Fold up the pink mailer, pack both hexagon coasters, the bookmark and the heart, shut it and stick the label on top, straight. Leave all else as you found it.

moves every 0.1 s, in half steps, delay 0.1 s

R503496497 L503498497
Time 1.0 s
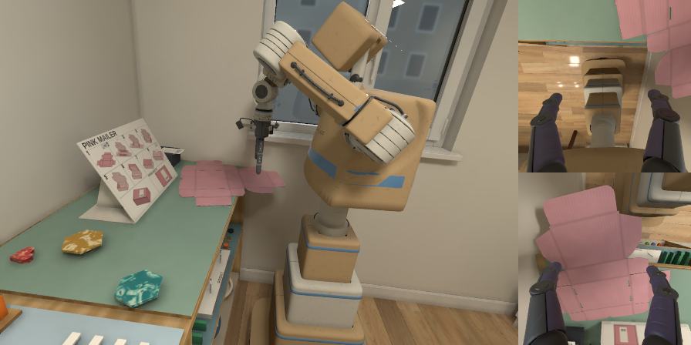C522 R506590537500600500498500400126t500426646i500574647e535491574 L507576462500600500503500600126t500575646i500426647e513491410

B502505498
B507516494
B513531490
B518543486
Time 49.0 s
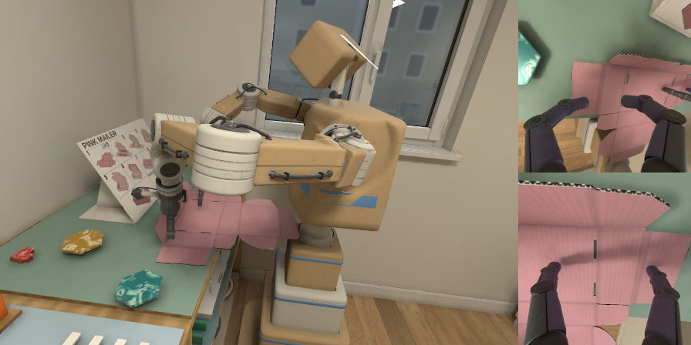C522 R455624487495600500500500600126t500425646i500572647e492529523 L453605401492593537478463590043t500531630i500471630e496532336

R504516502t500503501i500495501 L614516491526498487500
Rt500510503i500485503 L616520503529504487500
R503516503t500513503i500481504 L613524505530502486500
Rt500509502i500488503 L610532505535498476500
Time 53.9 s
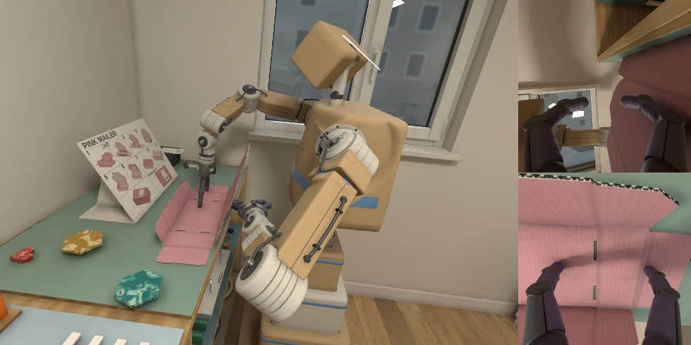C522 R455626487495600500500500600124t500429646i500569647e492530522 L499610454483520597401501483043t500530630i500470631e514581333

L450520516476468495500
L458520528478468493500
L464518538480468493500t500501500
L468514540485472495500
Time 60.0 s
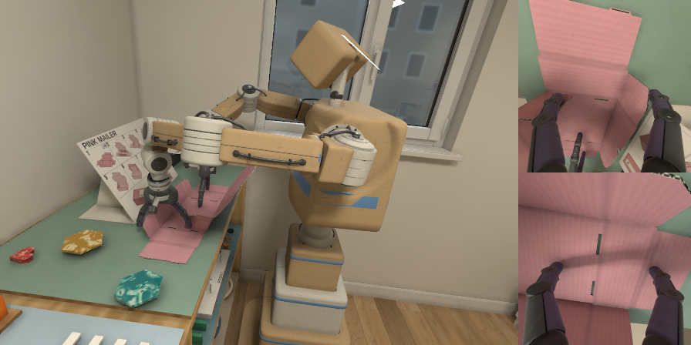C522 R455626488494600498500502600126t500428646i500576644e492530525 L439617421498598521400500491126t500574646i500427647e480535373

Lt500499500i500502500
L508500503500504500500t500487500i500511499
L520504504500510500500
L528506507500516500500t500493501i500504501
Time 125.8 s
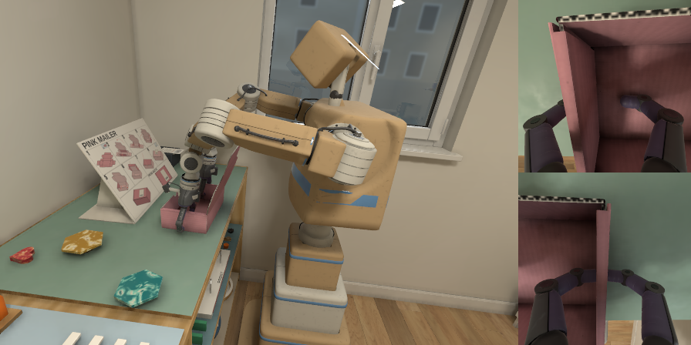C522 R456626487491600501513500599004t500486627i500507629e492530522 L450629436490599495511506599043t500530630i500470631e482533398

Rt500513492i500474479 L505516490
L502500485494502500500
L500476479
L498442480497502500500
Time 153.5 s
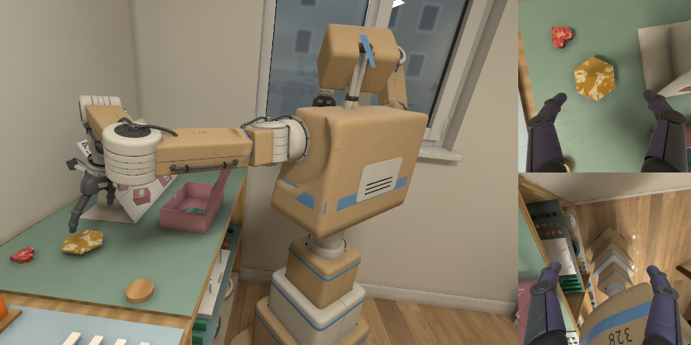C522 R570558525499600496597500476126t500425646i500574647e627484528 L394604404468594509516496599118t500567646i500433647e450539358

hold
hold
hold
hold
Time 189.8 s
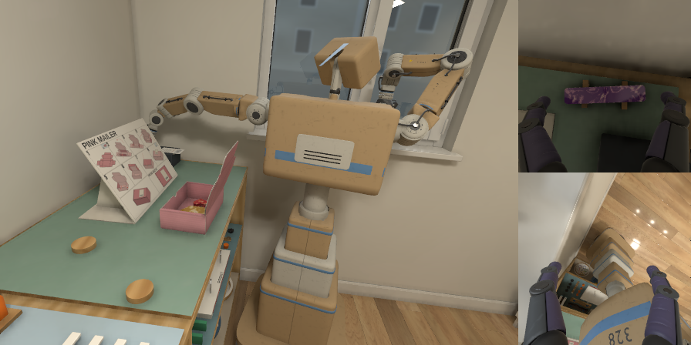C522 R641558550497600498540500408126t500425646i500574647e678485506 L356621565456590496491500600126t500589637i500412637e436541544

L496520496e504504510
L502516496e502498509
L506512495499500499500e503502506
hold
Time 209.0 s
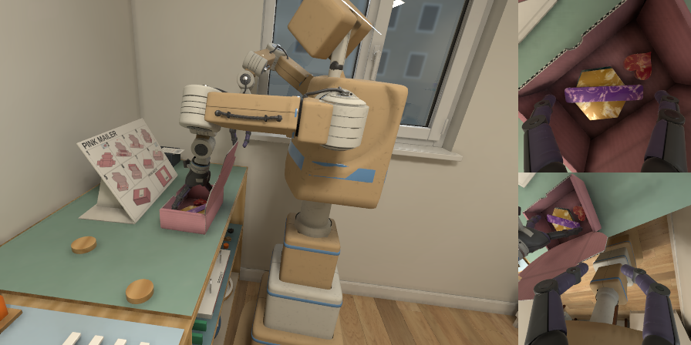C522 R488571496498596474551524583049t500467646i500533646e516489561 L453617454483597515566500575126t500583641i500418642e473524396

L489420464503474489500
L480442445505456482500
L475466434508446479500
L472482428508442476500
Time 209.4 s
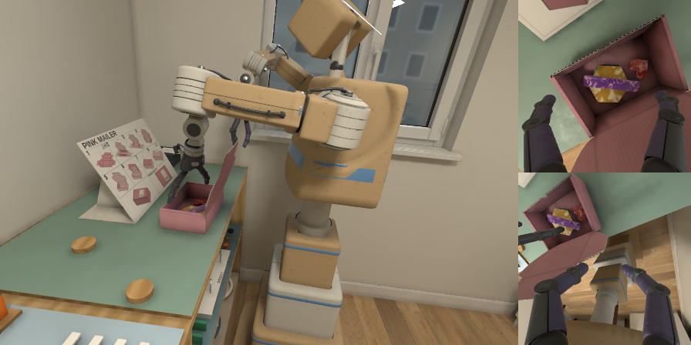C522 R488571496498596474551524583049t500467646i500533646e516489561 L450601447488598515549493587126t500583641i500418642e472515388

L474488424508442476500
L474486424508440476500
L474488427510442478500e503498441
L472486425508440476500e504494445
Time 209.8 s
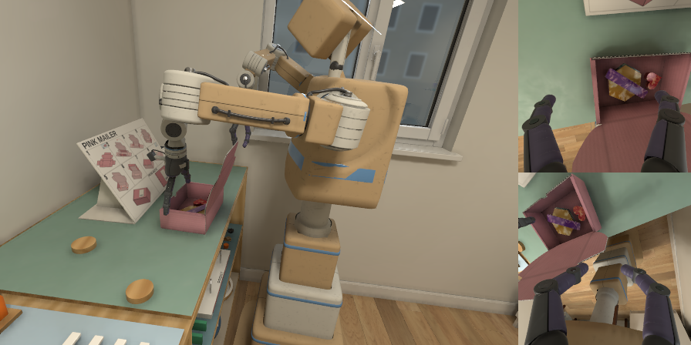C522 R488571496498596474551524583049t500467646i500533646e516489561 L445598432497598519507482598126t500583641i500418642e471516375

L472486425508442476500e507498451
L480488440505454482500
L490496468503476492500
L499496493
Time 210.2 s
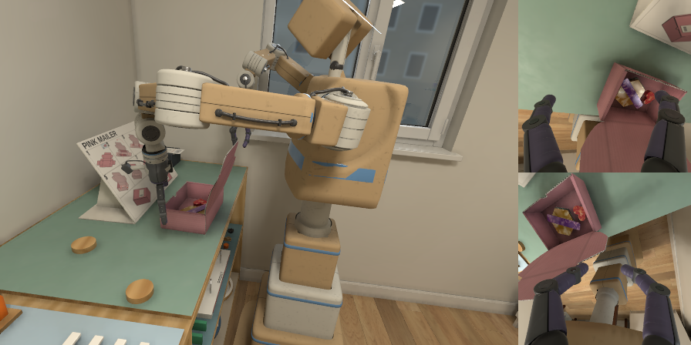C522 R488571496498597474551524583049t500467646i500533646e516489561 L440597419503597524470478593126t500583641i500418642e472516363

L504498502500500500500
hold
hold
hold
hold
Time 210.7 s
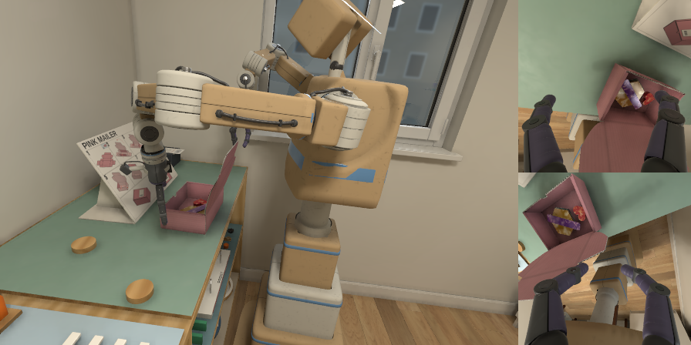C522 R488571496498597474551524583049t500467646i500533646e516489561 L440597419503597524469478592126t500583641i500418642e473516362

L504498502
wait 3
Lt500499501
Lt500497502i500503502
Lt500495503i500505503
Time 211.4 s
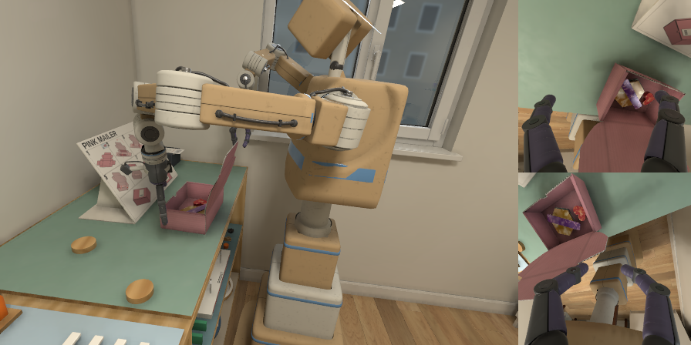C522 R488571496498597474551524583049t500467646i500533646e516489561 L440597419503597524469478592126t500583641i500418642e472516362

Lt500493504i500507504
Li500506503
Li500504502
hold
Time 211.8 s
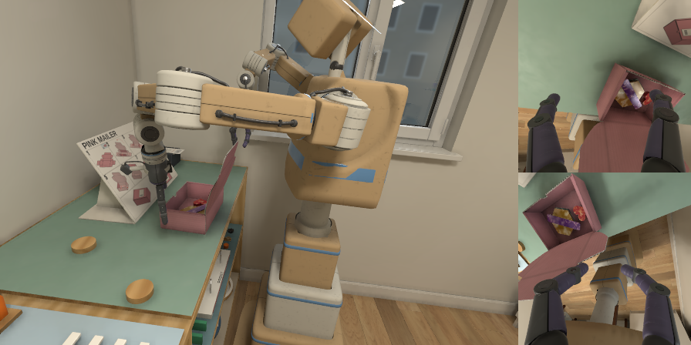C522 R488571496498597474551524583049t500467646i500533646e516489561 L440597419503597524469478592126t500576645i500424645e472516362

hold
hold
R495506480500500497500 L504500507500474494500t500488500i500513500
R487512465 L505506517499450487500
R490510471500500497500 L503510521496438484500t500490500i500512500
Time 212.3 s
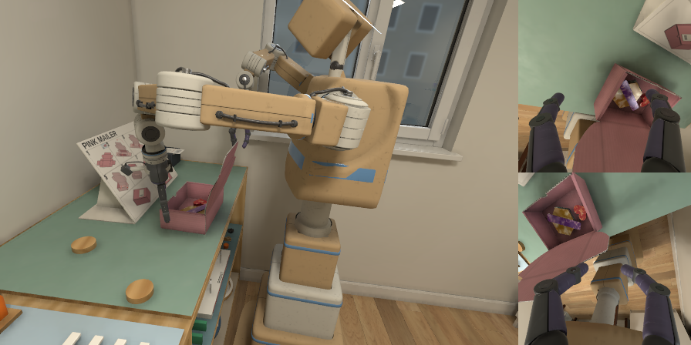C522 R487572494499597474551523583049t500467646i500533646e515489560 L440597420503597524458479588118t500568647i500433647e472516363

R498502489 L503510521496438484500t500493500i500511500e492506527
L506508524498438486500t500494500i500512500e495504524
L507508526499440487500t500494500i500512500
L506510524498438486500t500494500i500512500
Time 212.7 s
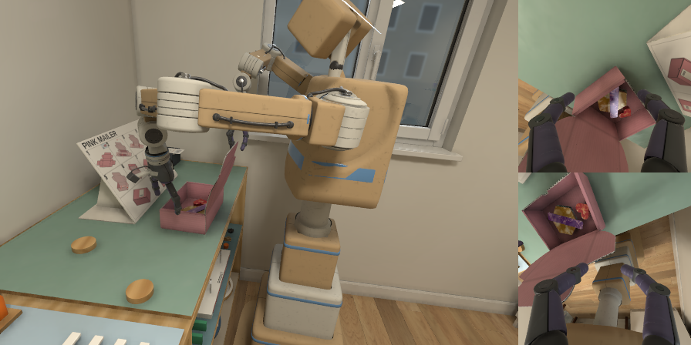C522 R486573492500597474552522583049t500467646i500533646e512489556 L440600425503597524422487562093t500558647i500448647e471518367

L505510523498438486500t500493500i500512500e497508527
L505510523498438486500t500492500i500512500e497508527
L505508523498442486500t500492500i500512500e497510530
L504506513499462490500t500492500i500512500
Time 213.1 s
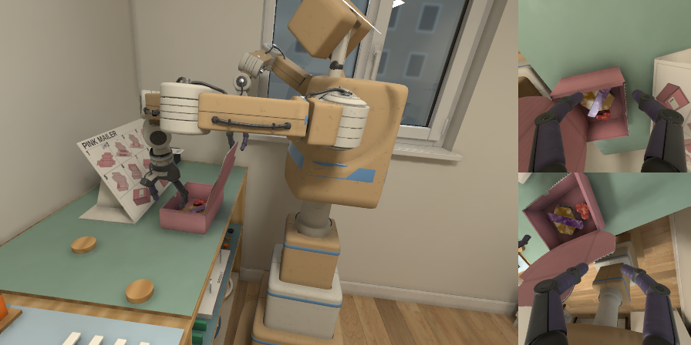C522 R486573492500597474552523583049t500467646i500533646e512490556 L441602430503597524403497523071t500549647i500461647e471521371

Lt500492500i500512500
Lt500492500i500511500
Lt500489500i500505500
Lt500488500i500504500
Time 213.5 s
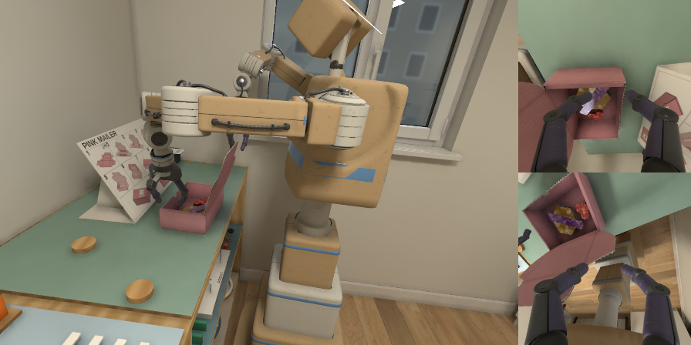C522 R486573492500597474552523583049t500467646i500533646e512489556 L441603431503597524401500512050t500540647i500473647e471522373

Lt500488500
Lt500498499i500504499
Lt500491497i500515495
R499508493 L503504500t500495499i500504499
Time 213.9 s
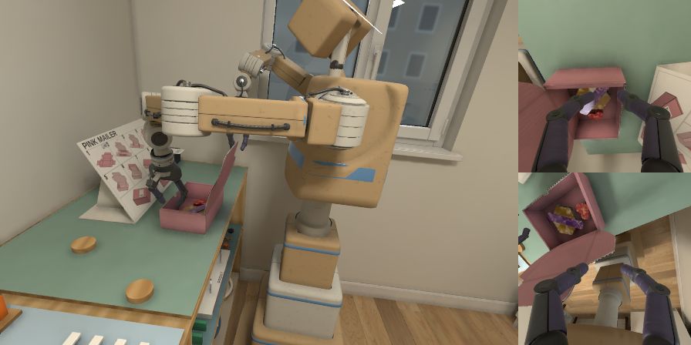C522 R486573492500597474552523583049t500467646i500533646e512489556 L441603431503597524401500512033t500528646i500478646e471522373

R488532481 L503518500t500488497i500511496
R480554472 L503528500t500500501i500492502
R477562466 L501524499
R483550472 L501516499t500504502i500491503
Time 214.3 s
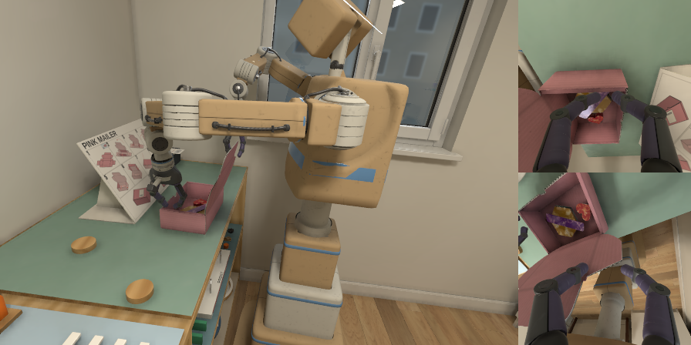C522 R483581488500597474552522583049t500467646i500533646e507493553 L440607431503597524401500512020t500520645i500484644e471524374

R494526484 L504512499
R502504496500500503500 L507514499
hold
Lt500502501i500497502
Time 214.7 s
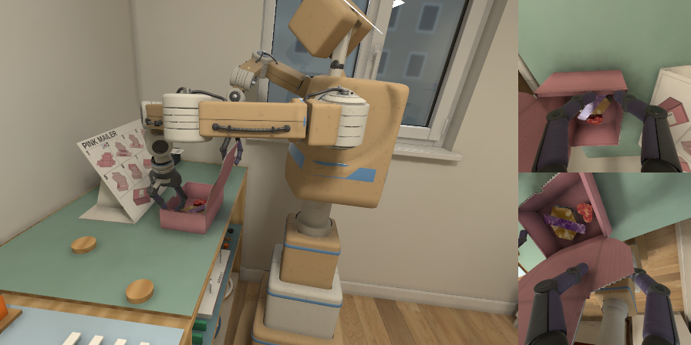C522 R482586485500597474551522583049t500467646i500533646e503497549 L440608431502597524401499512025t500522645i500480645e471525374

hold
Li500496502
Lt500502502
R501498499 Li500496503
R500496500500488503500 Lt500503502i500495503
R499496499501472507500 L506514497
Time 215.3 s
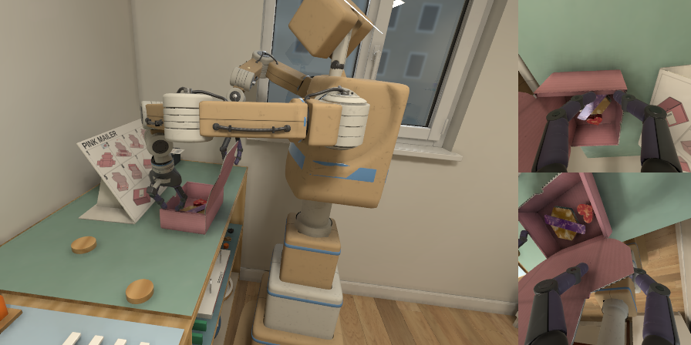C522 R481586485499597474551523583049t500467646i500533646e503497549 L440608432502597524401499512025t500521646i500479646e471525374

R497494500501464510500
R494492500501462510500 Lt500504502i500494503
R492492500501462510500
R492492500501462510500e502486490 Li500493503
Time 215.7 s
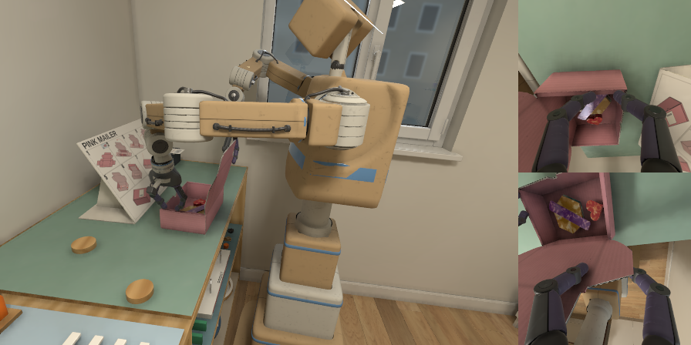C522 R481585485500597474530525592049t500467646i500533647e503496549 L440608432502597524401499512025t500521646i500479646e471525374

R490492498499462511500 Lt500505502
R487490495499462511500 Lt500505501
R485490492501462510500i500499500 Lt500506501i500492503
R484490488501462510500
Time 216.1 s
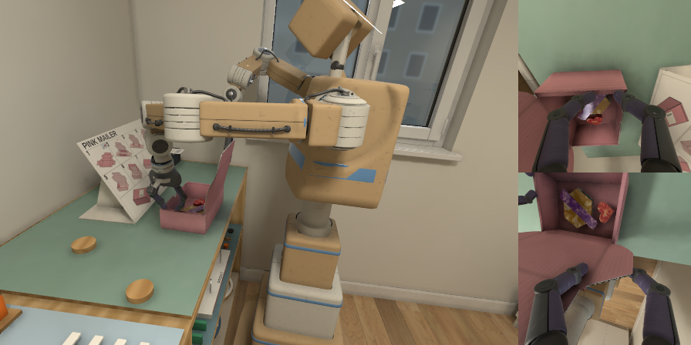C522 R478584485499597474503526597049t500467646i500533647e504494547 L440608431502597524401499512025t500521646i500479646e471525374

R480490481501464510500t500499501
R476490473500470508500 Lt500506502i500491503
R475492466500490503500 Li500490503
R475494463499512499500i500496500
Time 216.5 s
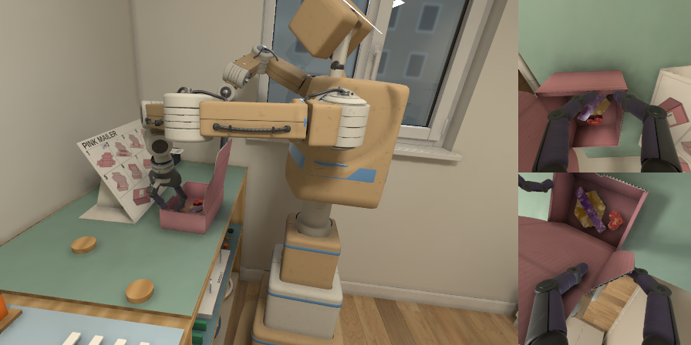C522 R474582482500597474478525594052t500467646i500535647e502493542 L440608431503597524401500512025t500522646i500480646e471525374

R484496474499516496500 Li500489503
Rt500500499i500494499 Lt500507502
R502498496i500493499 Li500489503
Ri500493499
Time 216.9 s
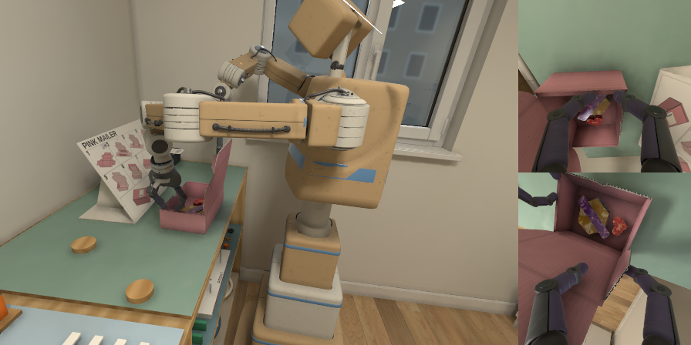C522 R470582477500597474484525595053t500466646i500536647e500494538 L440608431503597524401500512025t500522646i500479646e471525374

Ri500493499 Lt500508502i500488503
hold
Ri500494499 Li500487504
Ri500494499
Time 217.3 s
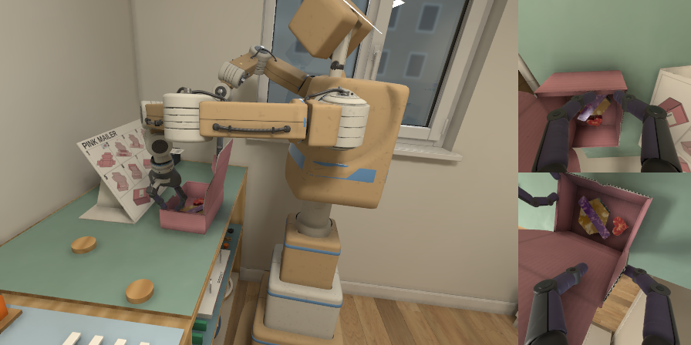C522 R470582477500597474484526595050t500466646i500533647e500494538 L440608431502597524401499512026t500522646i500479646e471525374

R500498500500504500500t500507501i500498500 Lt500509502
R496500501500516497500t500503500i500494499 Li500486504
R490502501500530492500t500513497i500479495
R489502502501538489500t500522491i500462485
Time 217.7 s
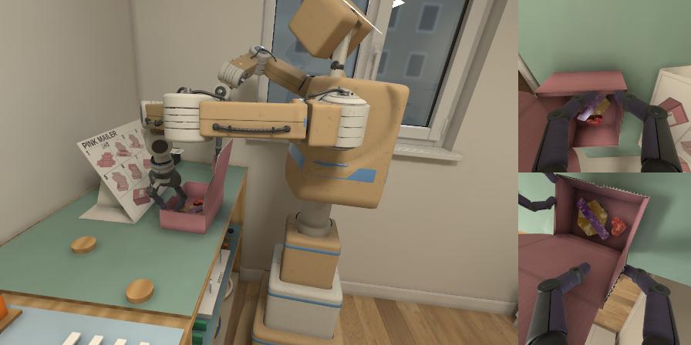C522 R470582477499597474492526596045t500471646i500532646e500494538 L440608431502597524401499512027t500523646i500479646e471525374

R489502502501538489500t500528488i500456478 Li500485504
R489500502499538490500t500518491i500468483
R489500502499538490500t500487507i500517509
R489502502499538490500t500485508i500521510 Li500484504
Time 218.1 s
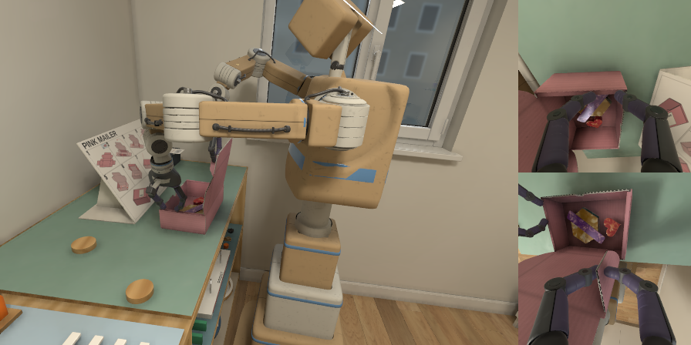C522 R467583478500597474520525595001t500489640i500507638e499496537 L440608431502597524401500512027t500523646i500479646e471525374

R490502501501538489500t500484508i500524510 Lt500507502
R489502502501540489500t500495502i500516505 Li500484504
R491504502499538490500t500502499i500508502 Li500483504
R491506502499538490500i500501500 Lt500506502
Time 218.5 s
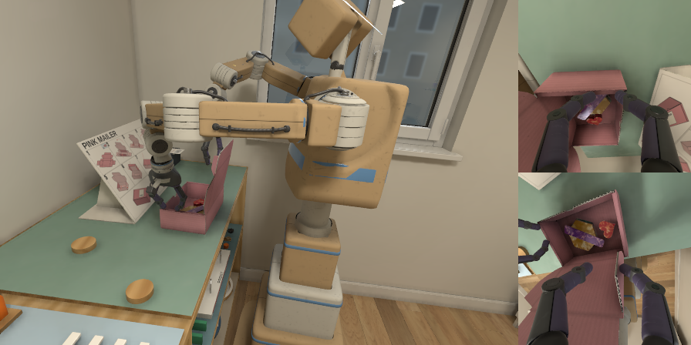C522 R464584478501597474546522586041t500474647i500532650e498499537 L440608432502597524401499512028t500524646i500479646e471525374

R491506505499538490500i500497499
R494508505500538492500i500494499 Li500483504
R495510507499540493500i500492498 Lt500505502
R497512508499540493500i500491498 Li500482504
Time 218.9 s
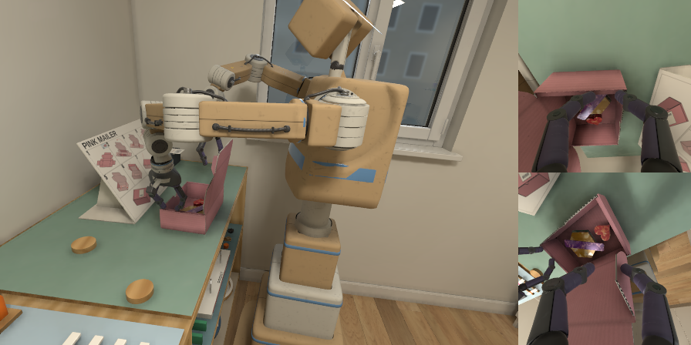C522 R462586479501597474569519570038t500477646i500532649e497502537 L440608432502597524401499512028t500524646i500479646e471525374

R497514508500538494500i500491498
R497514508500538494500i500491498
R498514507500538494500i500492498
R500516508500538492500e498512504 Lt500505502
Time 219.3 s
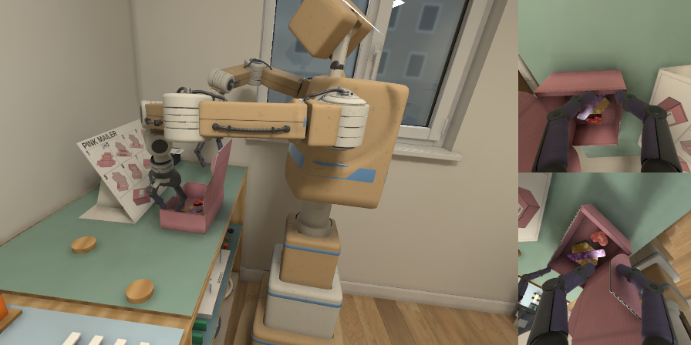C522 R461589481498596474586515548030t500477646i500524647e497505539 L440608432502597524401499512028t500523646i500478646e471525374

R501520507500538492500i500495499 Li500482504
R503528506500538492500i500497499 Lt500505501
R503532506500538492500 Lt500505501
R503534506500538492500 Lt500504501
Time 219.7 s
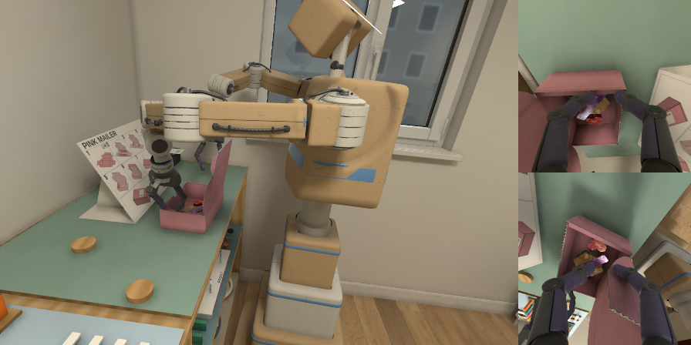C522 R461593483497597475596510527026t500477646i500519646e496508541 L440608432502597524401499512028t500523647i500478647e471525374

R503534506500538492500i500501501 Lt500504501
R504538507500538492500 Li500481504
R503538506500536492500i500502501
R498536504500526494500i500502501 Li500481503
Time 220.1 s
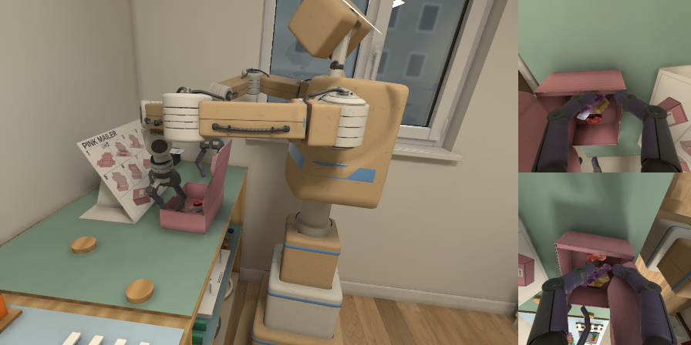C522 R461602485497597476600502497026t500477646i500520646e495515541 L440608432502597524401500512028t500523646i500478647e471525374

R493532501500514497500i500503501 Lt500503500
R494524500
R499516499i500502500
R503512497 Lt500503501i500481504
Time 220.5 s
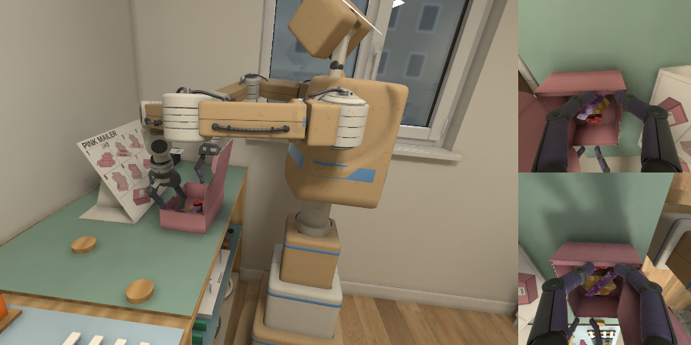C522 R460608485497597476599500487028t500477646i500522647e495520540 L440608432503597524401500512029t500523646i500478646e471525374

R503516497 Lt500498500i500498501
Ri500501501 Lt500494499i500507499
Lt500491497i500512496
Rt500504499i500494499
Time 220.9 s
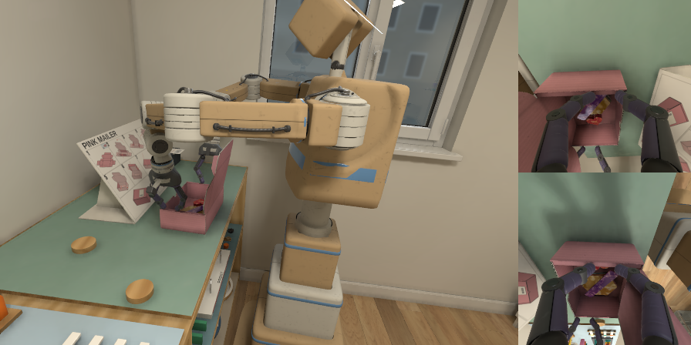C522 R460608485496597476599501487028t500478645i500523646e495520540 L440608431502597524401499512027t500523646i500479646e471525374

Rt500508498i500488497 Lt500492498
Rt500511497i500483495 L511500498500504497500t500511502i500484503
R507514499t500511497i500483495 L519464494499514499500t500518503i500478504
Rt500507499i500491498 L527426489497526503500t500520503e502442487
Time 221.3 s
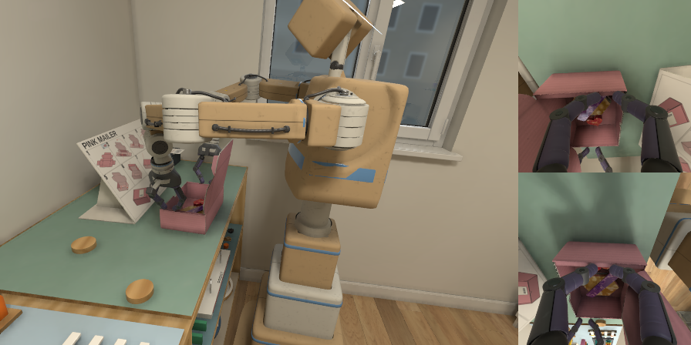C522 R458608485495597476599501487013t500482644i500512643e495520540 L440608431503597524401499514024t500523644i500482644e471525374

Rt500502500i500501501 L538402479497546508500t500510501e504420472
Rt500497502i500507503 L548408470498562510500t500499500e510422466
Rt500496502i500509503 L554408464501570513500e518418457
Rt500496502i500508503 L558414463501570513500e523424452
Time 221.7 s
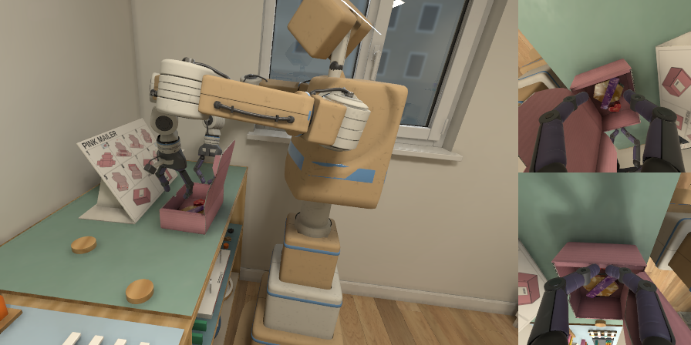C522 R459609485495597476599502487009t500484643i500510643e495520541 L448590427504598522412493546052t500536647i500468646e472512368

Rt500496502i500507502 L568420465504570513500e526440449
Ri500507503 L578428467506572513500e530454443
Rt500495503i500508503 L592446470509570510500
L593468477508564506500
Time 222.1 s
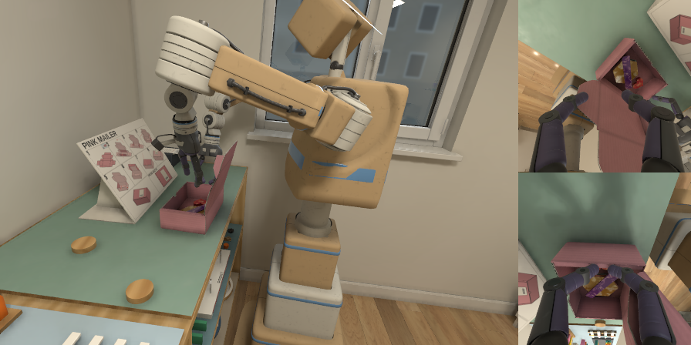C522 R459609485495597476599501487012t500484643i500512643e495520541 L460577421503597523440484578050t500534646i500467646e478499356

L568506497506544500500
L533538519503524497500
Ri500508502 L508562533
Rt500495502 L496560534500506500500
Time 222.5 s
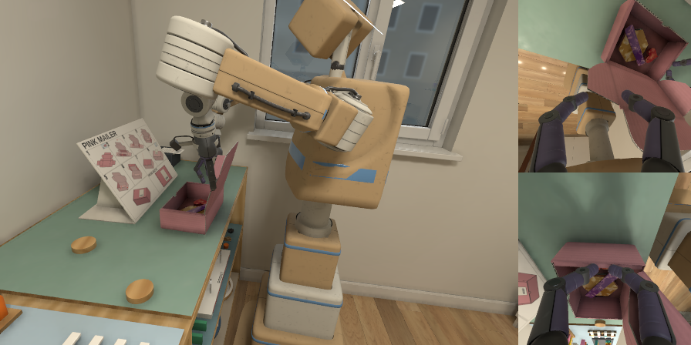C522 R459608485496597476599501487014t500483644i500513644e495520541 L473578421509596525469479593050t500534646i500467646e479500351

L496536522501516504500
L498510510504528507500
L497494500504534510500i500501500
L496492498504536510500
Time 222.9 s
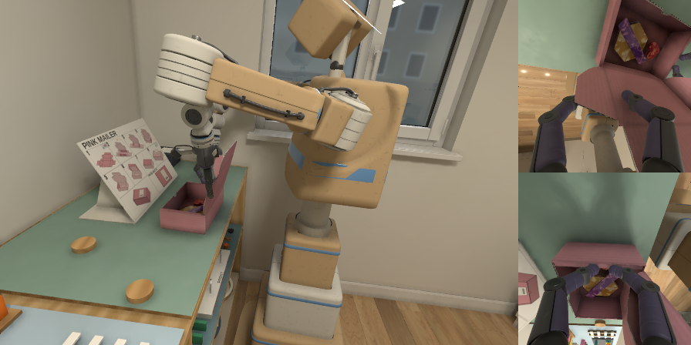C522 R459608485496597476599501487014t500483643i500514644e495520541 L472585425510596525482477596051t500534646i500466646e476504357

L493494501504538510500
L491494502504536510500
L490492504504536510500
L490492507504536510500t500499499
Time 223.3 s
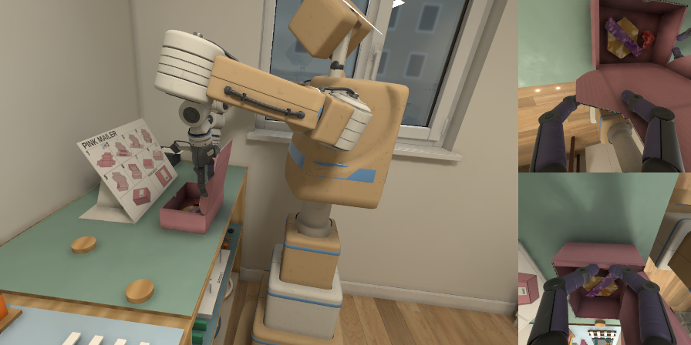C522 R459608485496597476599501487014t500483643i500514644e495520541 L470584425509597524509475596050t500534646i500467646e476503357

L488492511505536509500i500501500e499488514
L488492514505536509500i500502500
L486492521504536510500
L486492529504532510500
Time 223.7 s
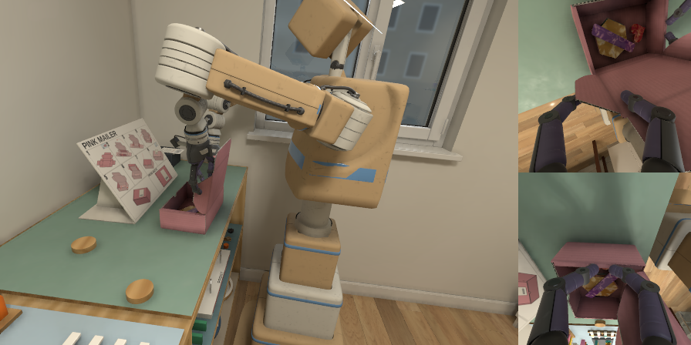C522 R459608485496597476599501487014t500483643i500514644e495520541 L467583427510596525535473590051t500533646i500465647e476501359

L484494536501514504500i500504500
L487494539499494499500
L490496536497476494500i500505499
L490496531497468494500i500506499
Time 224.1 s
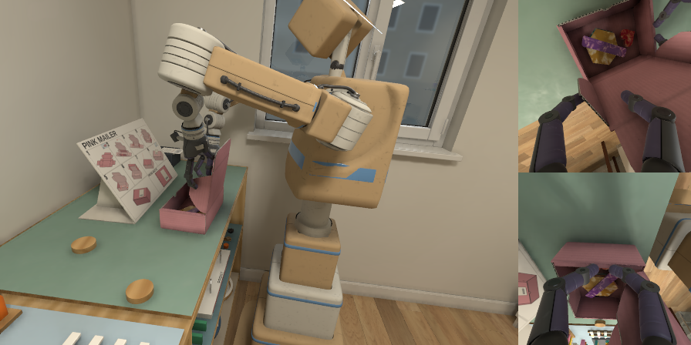C522 R459608485496597476599501487014t500483643i500514644e495520541 L464583434510596524542474587051t500533645i500465647e475500367

L492496527499464493500
L493496522498466491500i500506499
L498498513499480496500
Li500506499
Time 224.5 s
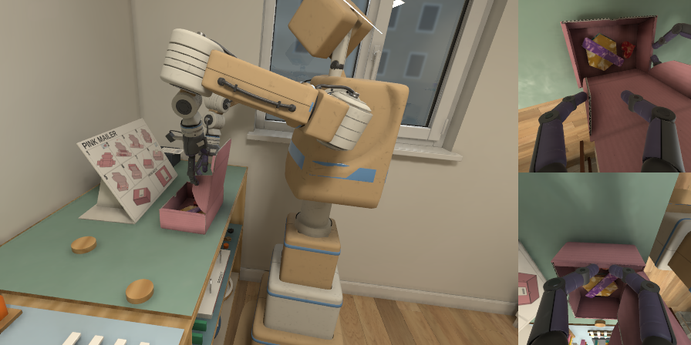C522 R459608485496597476599501487014t500483643i500514644e495520541 L462582439510596525517474595050t500533645i500466647e474502372

L503498500i500506499
L501498499500500500500
hold
hold
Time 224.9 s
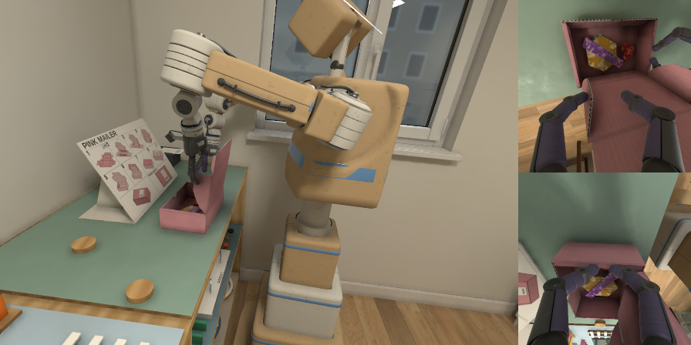C522 R459608485496597476599501487014t500483643i500514644e495520541 L462582440509596525516474595048t500533645i500468646e474502372

L512476462500496500500
L523454427499490499500
L532440422497476494500
L532438441495462491500i500501500
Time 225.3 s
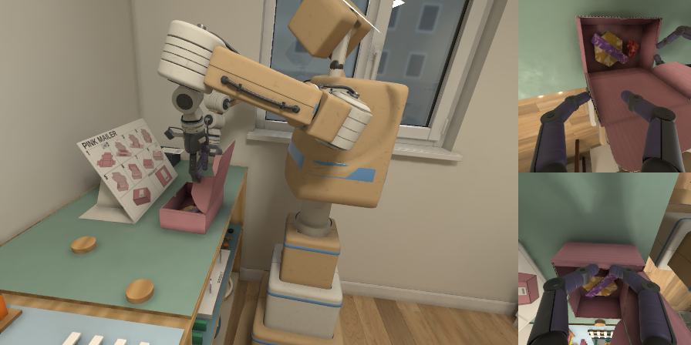C522 R459608485496597476599501487015t500483643i500515644e495520541 L464578433508596525513474596046t500533645i500470646e475500365

L531438472491448487500i500497501e521464475
L530442497491440484500i500496501e521452502
L532448514491434481500e516456515
L532454520492434480500i500498500
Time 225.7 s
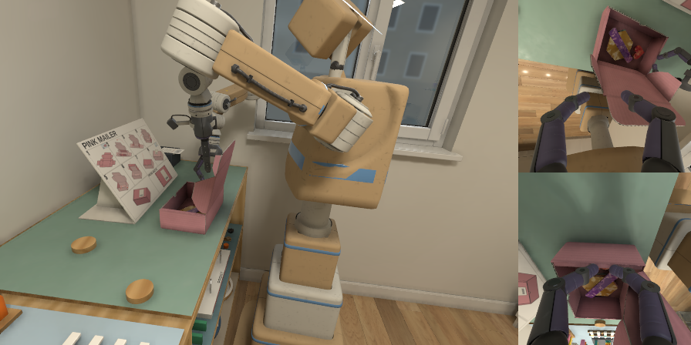C522 R459608485496597476599501487015t500483643i500515644e495520541 L470565426507597524473479594047t500533645i500469647e480492357

L529462523494434478500
L527466527494434478500e506478522
L528472534495434477500e504480526
L528478540495434477500e499492525
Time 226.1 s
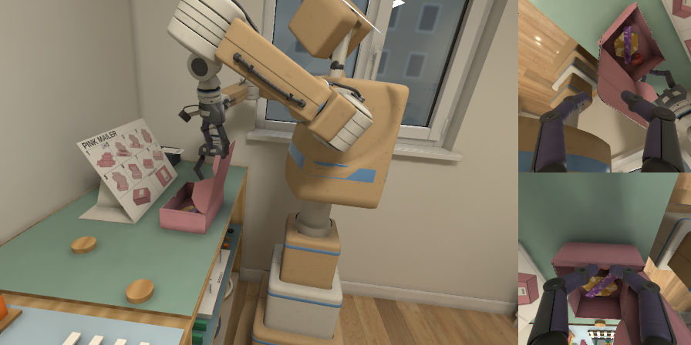C522 R459608485496597476599501487015t500483643i500515644e495520541 L475558431510597524435488575049t500533645i500468647e482487361

L526488547498434477500e490508531
L526496552500436476500
L523506558502440479500
L517520557504444480500
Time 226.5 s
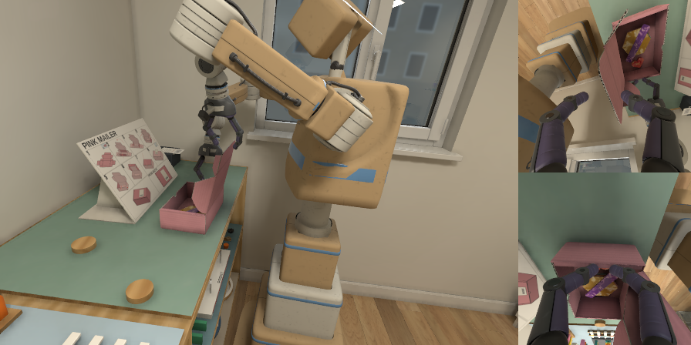C522 R459608485496597476599501487015t500483643i500515644e495520540 L480555440514595527408502538049t500533645i500468647e481487367

L497540538502464485500
L474554519501484489500
L447536507500498494500
L430506507
